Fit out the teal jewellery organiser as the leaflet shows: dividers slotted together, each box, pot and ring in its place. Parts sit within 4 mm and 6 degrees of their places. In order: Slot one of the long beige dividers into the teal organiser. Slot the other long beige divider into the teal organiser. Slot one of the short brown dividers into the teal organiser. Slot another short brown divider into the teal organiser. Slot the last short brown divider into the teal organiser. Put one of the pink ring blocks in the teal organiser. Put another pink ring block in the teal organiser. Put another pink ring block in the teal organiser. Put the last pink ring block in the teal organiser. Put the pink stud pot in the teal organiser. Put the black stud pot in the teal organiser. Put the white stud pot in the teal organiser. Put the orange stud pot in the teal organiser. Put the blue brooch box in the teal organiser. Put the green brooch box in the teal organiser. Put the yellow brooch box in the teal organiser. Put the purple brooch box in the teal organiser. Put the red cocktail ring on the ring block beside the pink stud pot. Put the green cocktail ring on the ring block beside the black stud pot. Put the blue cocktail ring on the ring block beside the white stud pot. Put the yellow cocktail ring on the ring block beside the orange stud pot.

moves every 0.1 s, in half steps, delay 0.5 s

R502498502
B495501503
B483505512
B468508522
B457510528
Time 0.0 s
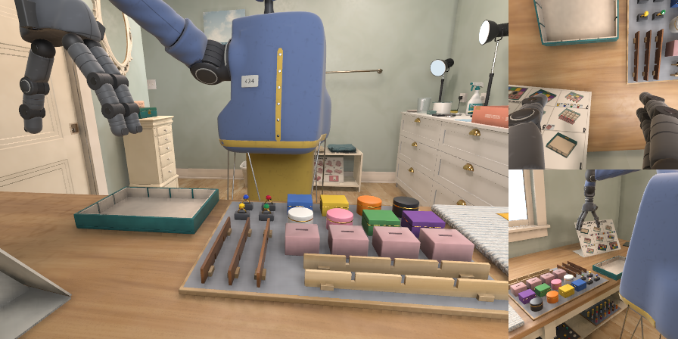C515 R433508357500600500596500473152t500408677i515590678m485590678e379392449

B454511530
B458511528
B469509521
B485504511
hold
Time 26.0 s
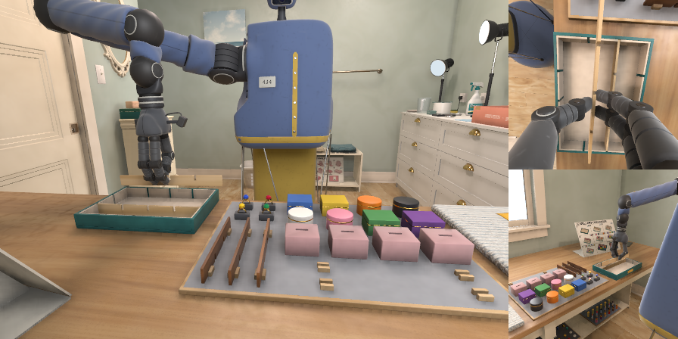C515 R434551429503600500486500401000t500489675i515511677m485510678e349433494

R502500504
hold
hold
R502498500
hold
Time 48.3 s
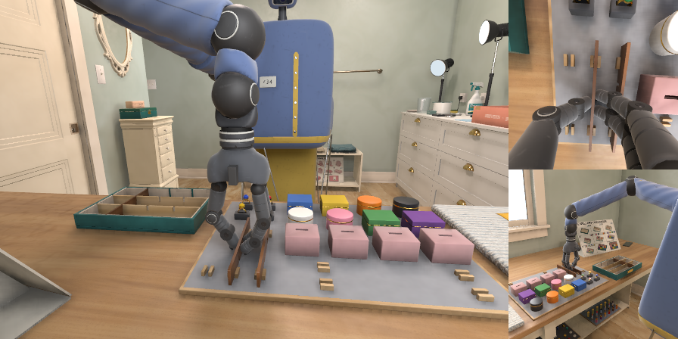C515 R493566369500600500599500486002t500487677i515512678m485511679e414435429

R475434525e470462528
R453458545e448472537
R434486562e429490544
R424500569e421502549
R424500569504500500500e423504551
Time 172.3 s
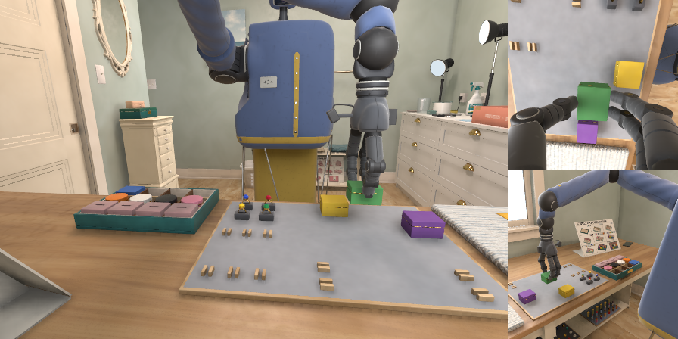C515 R556546392499600498512502599049t500464676i515536678m485535678e463418421

R404500538498500504500
R404500538498502506500
R404500538e424492533
R404498538498500504500e422490539
R404498538498500504500e420492543
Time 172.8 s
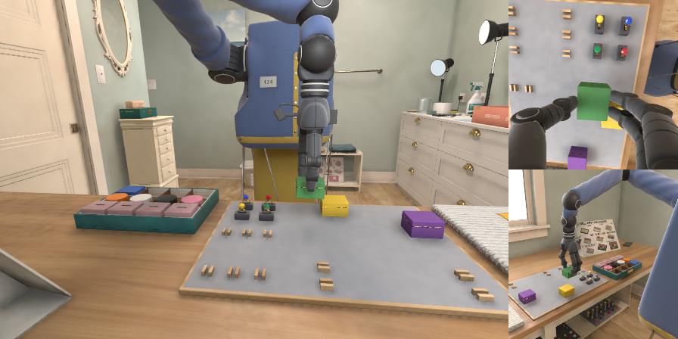C515 R526546404496600496512505599049t500464676i515536678m485535678e434414428

R404500538498500506500
R406500538498500506500
R406500538
R404500538498502504500e417504557
R404500538496502506500e421502559
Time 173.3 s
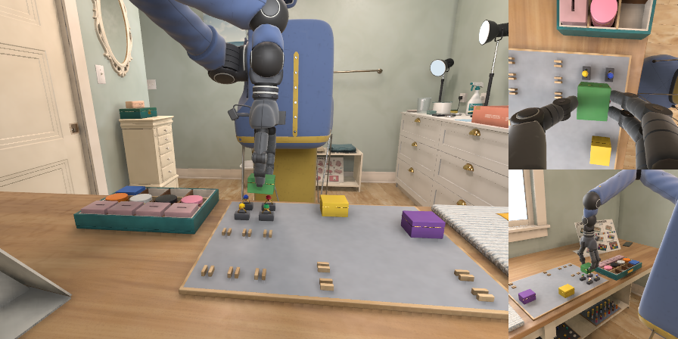C515 R499547414493600493512507599049t500464676i515536678m485535678e411411439

R406498538e420508565
R406498538498500504500e416512571
R404500538498500506500e418514573
R404500538498500506500e419518579
R406500538498500504500e421524587
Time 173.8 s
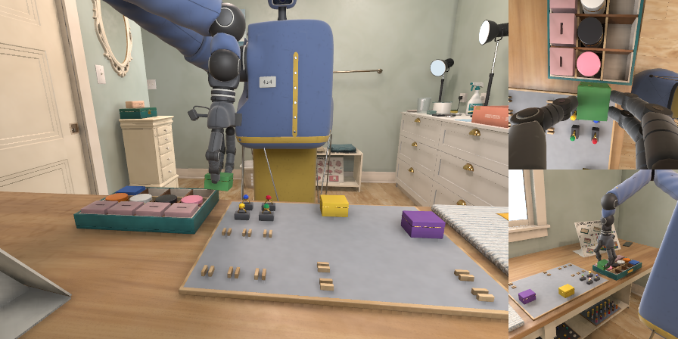C515 R472547425489599491513511599049t500464676i515536678m485535678e389412454

R408498538496502504500e421528593
R418500535498502504500e435528584
R432502528498500506500
R453508519
R473512512
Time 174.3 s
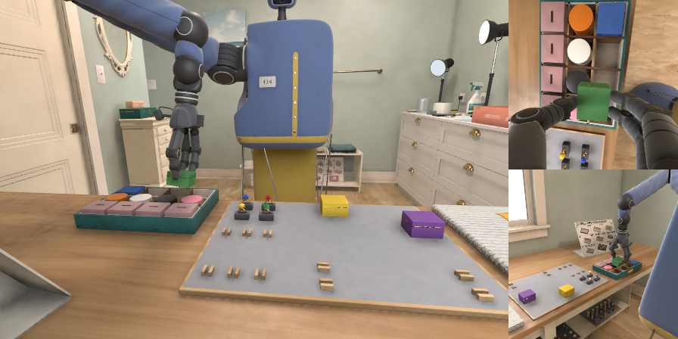C515 R445548435487598489512513598049t500464676i515536678m485535678e366416477

R488512505
R496508502
R500504502
hold
hold
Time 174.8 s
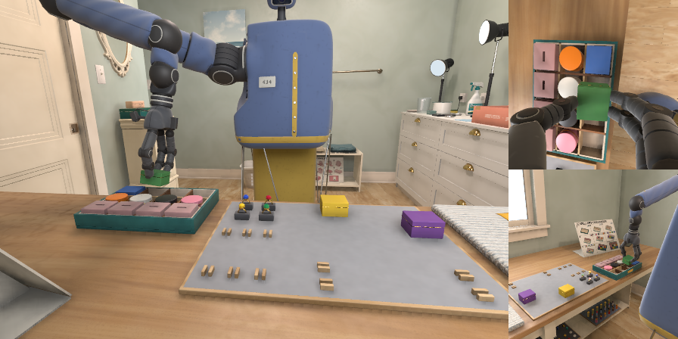C515 R428550442484598487512515598049t500464676i515536678m485535678e353422493

hold
hold
hold
hold
R502498502
hold
